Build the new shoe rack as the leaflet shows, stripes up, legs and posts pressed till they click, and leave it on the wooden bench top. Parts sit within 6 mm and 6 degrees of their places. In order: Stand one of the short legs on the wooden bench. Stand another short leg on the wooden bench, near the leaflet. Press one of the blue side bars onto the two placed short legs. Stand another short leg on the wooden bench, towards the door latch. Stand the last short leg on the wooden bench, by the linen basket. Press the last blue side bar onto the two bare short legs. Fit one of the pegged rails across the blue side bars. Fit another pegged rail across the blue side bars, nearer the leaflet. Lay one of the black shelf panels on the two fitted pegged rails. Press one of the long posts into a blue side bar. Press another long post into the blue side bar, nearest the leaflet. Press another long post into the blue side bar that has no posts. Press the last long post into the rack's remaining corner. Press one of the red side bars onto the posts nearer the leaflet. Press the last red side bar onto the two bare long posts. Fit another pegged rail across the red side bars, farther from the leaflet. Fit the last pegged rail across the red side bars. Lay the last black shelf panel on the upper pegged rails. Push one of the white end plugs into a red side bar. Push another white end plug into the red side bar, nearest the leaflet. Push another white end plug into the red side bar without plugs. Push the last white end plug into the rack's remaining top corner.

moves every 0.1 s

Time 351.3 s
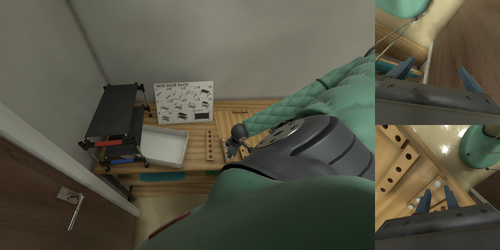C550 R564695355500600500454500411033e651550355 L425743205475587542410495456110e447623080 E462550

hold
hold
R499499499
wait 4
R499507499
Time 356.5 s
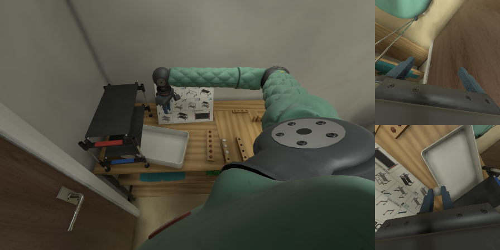C550 R470647399501600500457500410019e595592390 L425743205475587542410495456110e448622080 E462550

R455477519
R456477519
R457478519
R456477519501499501500
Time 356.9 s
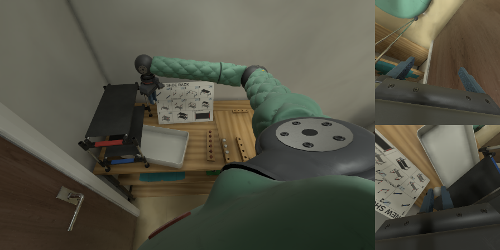C550 R451637408501600500457500410019e575593396 L426743205475587542410495456110e449622079 E462550

R455476519e451493511
R455476520
R456477519500499500500
R456477519
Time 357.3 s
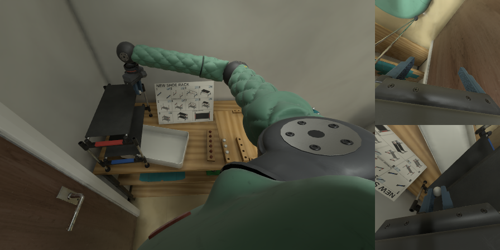C550 R431628417500600499458500409019e554590400 L426743205475587542410495456110e449622079 E462550

R456477520
R456477520
R457477519
R456476519
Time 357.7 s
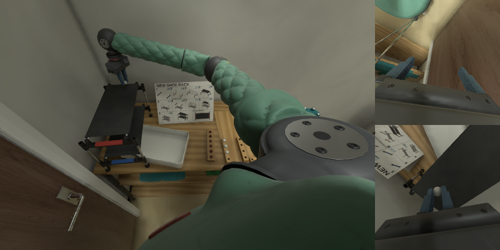C550 R411618426501600499458499409019e533585401 L426743205475587542410495456110e450622079 E462550

R457478519501499500500e448480496
R457478520e447478494
R457478521e446480490
R457482520501500501500e444480487
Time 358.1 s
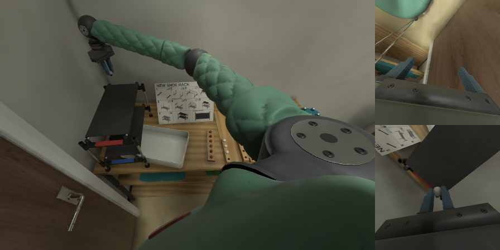C550 R392609435501600499459500409019e510576398 L426743204475587542410495456110e450622079 E462550

R457490520e443480483
R458501520e440482479
R466517517
R475530514501499501500
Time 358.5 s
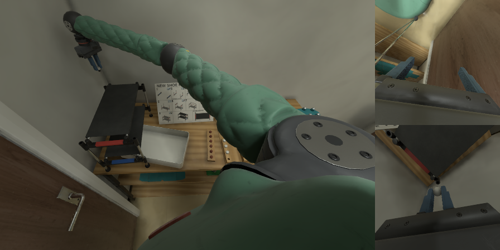C550 R374610443501600499459500409019e488569391 L427743205475587542410495456110e451622079 E462550

R485540509
R494543505
R500535502
R503523500
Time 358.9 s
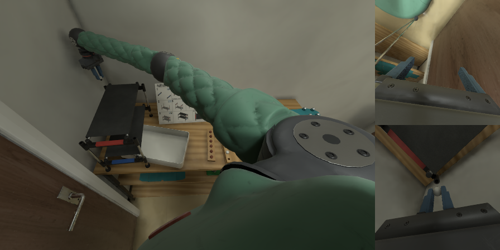C550 R369627446500600499460500408019e480576386 L427743204475587542410495456110e451622079 E462550

R502509500
R502502499
hold
hold
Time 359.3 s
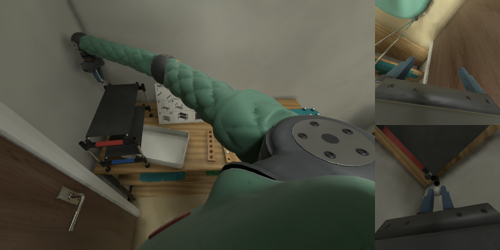C550 R369630446500600500460500408019e480577385 L427743204475587542410495456110e451622079 E462550

hold
hold
R503499500
R505498500
R505498500
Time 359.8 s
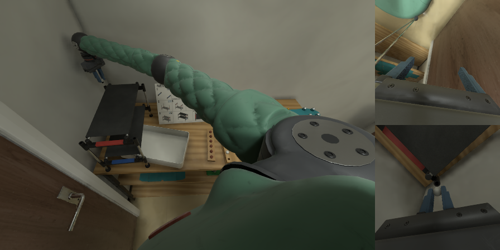C550 R369630446500600500460500408019e481577386 L427743204475587542410495456110e451622079 E462550

hold
hold
hold
hold
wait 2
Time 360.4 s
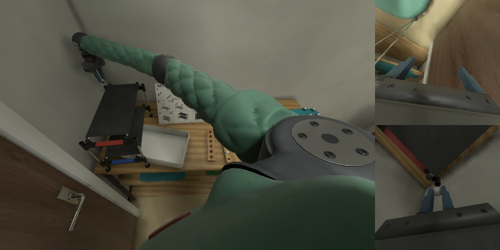C550 R370630446500600500460500408019e481577386 L427743204475587542410495456110e451622079 E462550

R502505499
R502512499
R502514499
R502510499
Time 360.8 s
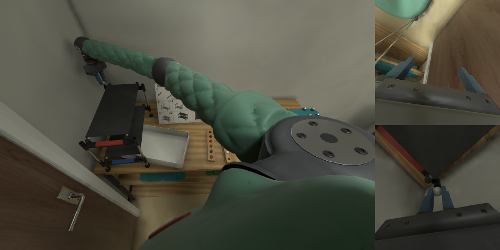C550 R370635446500600500460500408019e481580385 L427743204475587542410495456110e451622079 E462550

R502508499
R502507499
R502507499
R503508499
